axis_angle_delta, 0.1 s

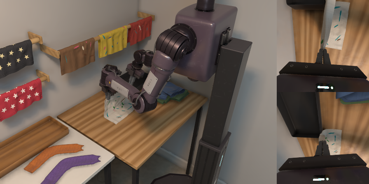R 518 -132 947, 23 14 -96, -97 6 -23, 2. L 530 83 948, 23 -11 -97, -97 5 -23, 2. Base. Camera -330 1049 1822, 47 -70 -54, -82 -57 3

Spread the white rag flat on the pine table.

right position: 0.1 0.0 -1.4; rotation: 0.40 0.92 0.00 0.8; gripper: 0.0
left position: 0.1 0.1 -1.4; rotation: 0.12 0.99 0.00 1.2; gripper: 0.0
base: 0.0 0.0 0.0
